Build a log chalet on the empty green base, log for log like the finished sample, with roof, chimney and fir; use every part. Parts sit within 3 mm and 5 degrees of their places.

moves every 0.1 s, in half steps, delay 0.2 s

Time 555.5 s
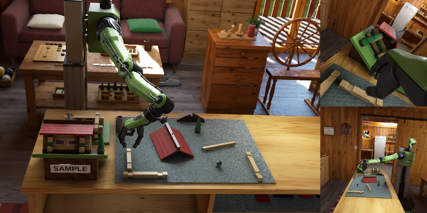C529 R488736588488598487401487491026t515526625i524567625m506568625r490540566e481687660

R500514500e497522497
R500508500e500510500
hold
hold
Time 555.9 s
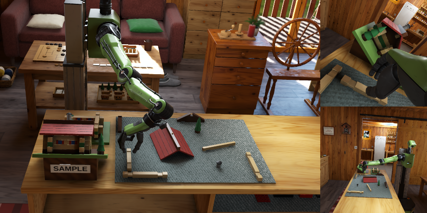C529 R488742588488598487401487491026t515526625i524567625m506568625r490540566e480694660

hold
R501516501
R501532501500500497500
R501542501
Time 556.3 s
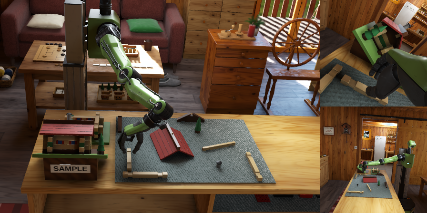C529 R488742588488598487401487491026t515526625i524567625m506568625r490540566e480694660

R500540500499500499500
R500532500497498500500
R500522500
R500512500
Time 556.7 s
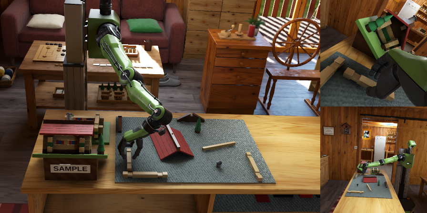C529 R488750588489599486401488491026t515526625i524567625m506568625r490540566e482695661

hold
hold
Rt500504500i500496500m500496500
Rt500505500i500495500m500495500
Rt500505500m500495500
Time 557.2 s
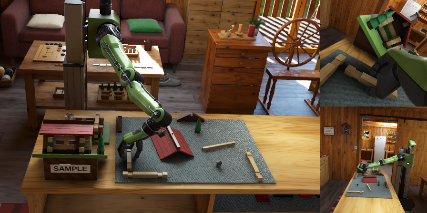C529 R488752588490598486401488490026t515526624i524567625m506568625r490540566e482696662

Rt500505500i500495500m500495500
Rt500505500i500495500m500495500
Rt500500499i500497500m500497500
Rt500505498i499498499m500498499
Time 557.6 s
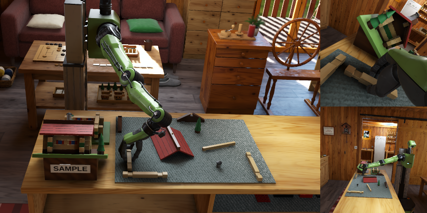C529 R488752588490598486401488490017t515531625i524563625m506562626r490540566e482696662

Rt501510496i499497498m500496497r500500497
R500498500t501515496i499495498m500495497
R500486500r500500497
R500472500501502501500t501512497r500500497
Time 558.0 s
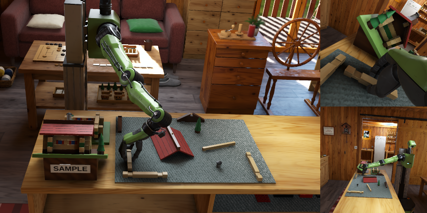C529 R488752588490598486401488490015t515531624i524561625m506561625r490540565e482696662

R500466500
R500468500r500500497
R500480500503500500500
Rr500501497
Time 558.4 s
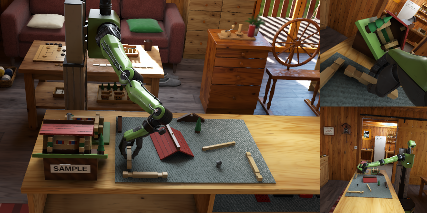C529 R488748588489598486401487491014t515533624i524561625m506561625r490541561e481695661

hold
hold
R500498500r500501498
R500492500e500494500
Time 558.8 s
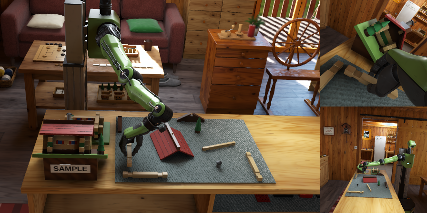C529 R488745588489599487401488491014t515533624i524561625m506561625r490541558e481694661

R500484500e500486500
R499476501e500476500
R499468501e500466500
R500460500e500460500
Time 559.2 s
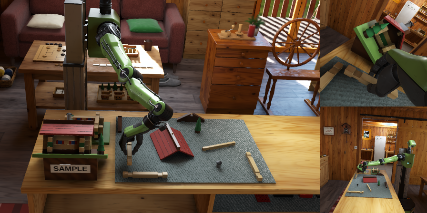C529 R488744588489599487401488491014t515533624i524561625m506561625r490542556e481693661

R501452501e499458499
R501450501e499458499
R500452500e499458499
R500458500e500460500
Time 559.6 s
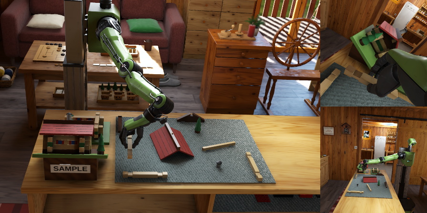C529 R488736588489599488401488491014t515533624i524561625m506561625r490542556e481685661

R500460500e500460500
R500462500e500460500
R500460500e500460500
R500460500e500460500
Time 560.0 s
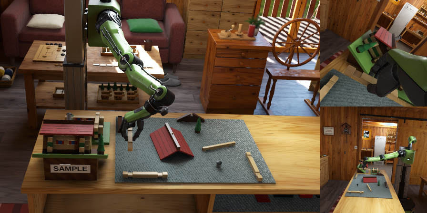C529 R488725588489599488401487491014t515533624i524561625m506561625r490542556e481677660

R501460501e500460500
R499462501e500460500
R499458501e500460500
R500456500e500460500
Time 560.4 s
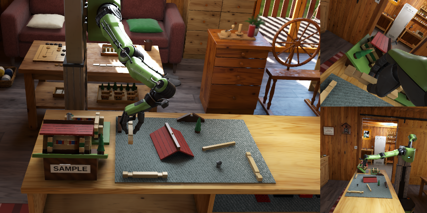C529 R488717588489599488401488491014t515533624i524561625m506561625r490542556e481668660

R500460500e500462500
R500464500e501462501
R501462501e501460501
R501456501e500458500
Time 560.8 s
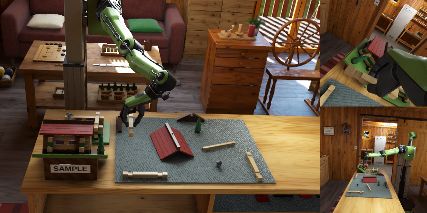C529 R488709588489599488401487491014t515533624i524561625m506561625r490542556e481660660

R499456501e500458500
R499460501e500458500
R500458500e500458500
R500460500e500460500
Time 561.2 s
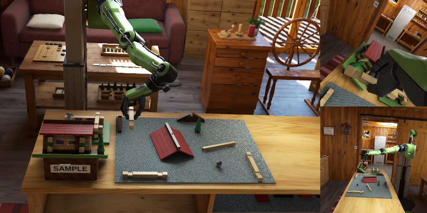C529 R488700588489599488401487491014t515533624i524561625m506561625r490542556e481651660

R500458500e500460500
R500458500e500460500
R500460500e500460500
R499462501e500462500
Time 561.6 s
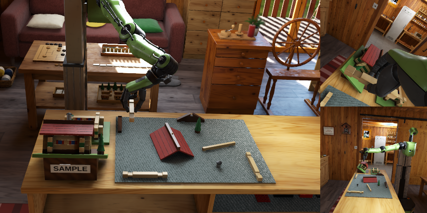C529 R488691588489599488401487491014t515533624i524561625m506561625r490542556e481643660

R500462503e500462500
R501460501e500462500
R500460500e500462500
R500460500e500462500
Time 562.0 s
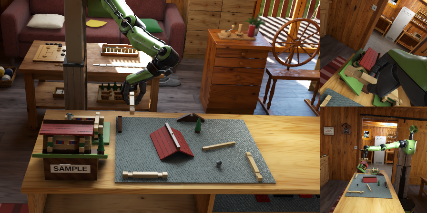C529 R488683588489599488401487491014t515533624i524561625m506561625r490542556e481634660

R499462501e500462500
R500464500e501462501
R500468500e501462501
R501476501e503466503
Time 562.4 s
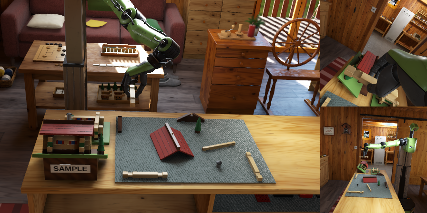C529 R488675588489599488401487491014t515533624i524561625m506561625r490542556e481626660

R500484503e501478501
hold
hold
R499498499
